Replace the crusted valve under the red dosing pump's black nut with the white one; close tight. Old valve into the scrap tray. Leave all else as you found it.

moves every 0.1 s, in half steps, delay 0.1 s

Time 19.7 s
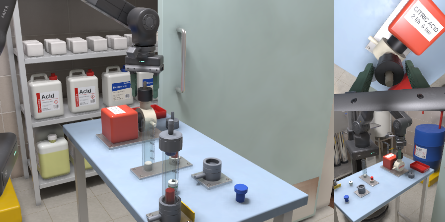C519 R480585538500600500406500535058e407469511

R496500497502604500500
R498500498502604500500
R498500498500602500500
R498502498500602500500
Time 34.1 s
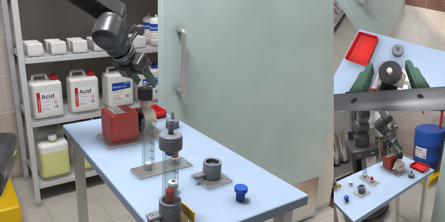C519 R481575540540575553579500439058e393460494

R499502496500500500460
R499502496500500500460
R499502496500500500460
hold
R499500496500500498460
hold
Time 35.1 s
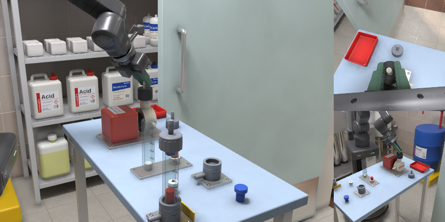C519 R481574540541574553579500439014e393460494

hold
R497498496
R496494497
R498492498
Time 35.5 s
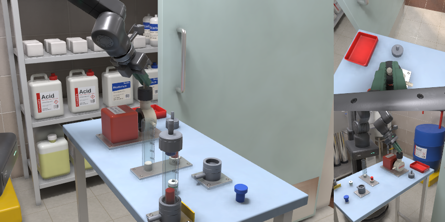C519 R481574540541575553579500439010e393459494

R499492496
R499494496
R499496496
R499496496
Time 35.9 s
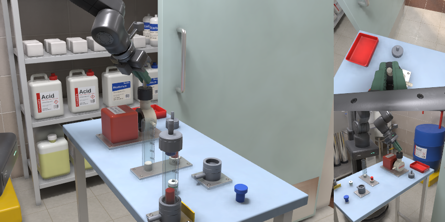C519 R481572540541575553579500439010e392459493

R499492496
R499484496
R498476498
R498470498
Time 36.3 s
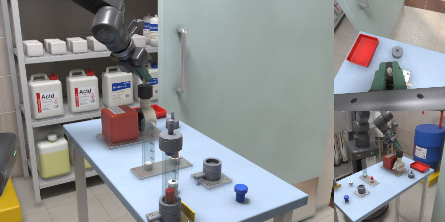C519 R481570540541575553579499439010e390458493

R499468496
R497480496
hold
hold
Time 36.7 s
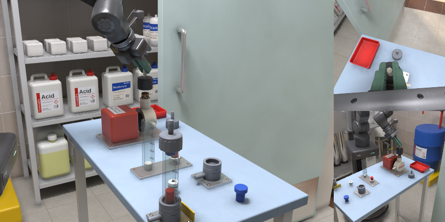C519 R481564540541575553579499439010e386457492

hold
R500488488
R501478478502502500500
R502490458502508500500
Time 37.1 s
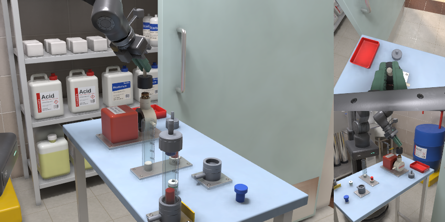C519 R481562539541574553579500439010e385457491

R502512438500512500500
R504536422500516500500
R505554414500518500500
R505570416500518500500
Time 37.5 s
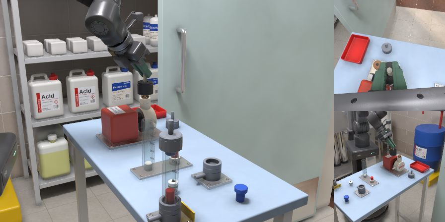C519 R482566525546574549573500431010e385457488

R504578422500516500500
R504586428498514502500
R503590436498514502500
R500594452500510500500
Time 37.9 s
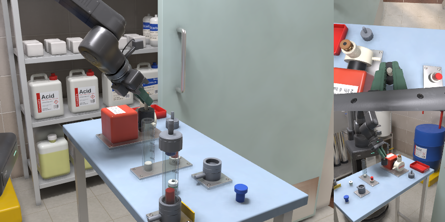C519 R484583510551575543564500423010e397460485

R499592464500506500500
R499574478500504500500
R497554492
R494540497
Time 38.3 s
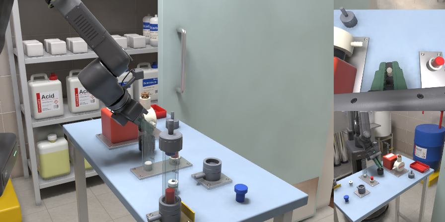C519 R485601503553574540560500420010e414468480

R496530497
R499516496
R498506498
R496502497
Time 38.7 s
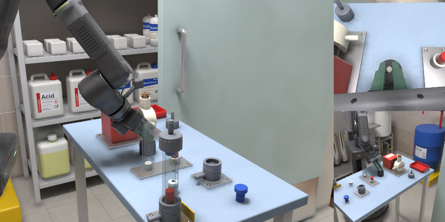C519 R484606503553574540560500420010e420472479

hold
hold
R498502498500500500534
hold
hold
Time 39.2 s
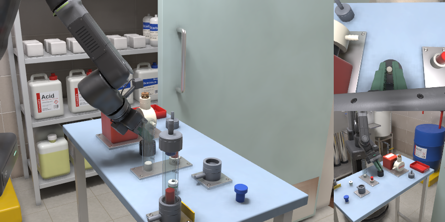C519 R484606503553575540560500420010e420472479

hold
hold
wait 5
R496504497
hold
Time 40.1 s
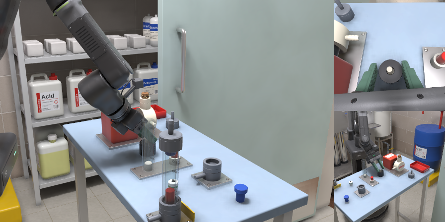C519 R484606503553574540560500420044e420472479

hold
hold
R498484498
R498462502
R492444517498494502500
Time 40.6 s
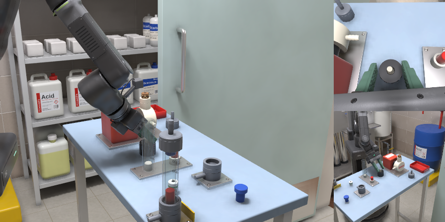C519 R484605503553575540560500420044e419471479

R487434535497490504500
R485426550497486506500
R482426560495484505500
R481430566495482505500
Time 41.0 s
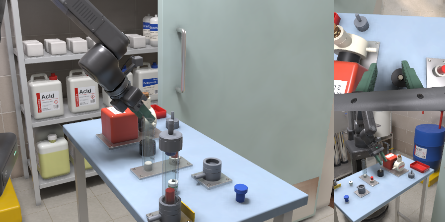C519 R482590511548577543566500425044e404463486

R483434570496482503500
R483442568496482503500
R484452562495484505500
R489472549497488504500
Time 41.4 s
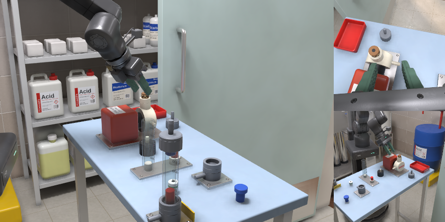C519 R478575527540580545576499435044e390458491

R496490532498492502500
R498500514
hold
hold
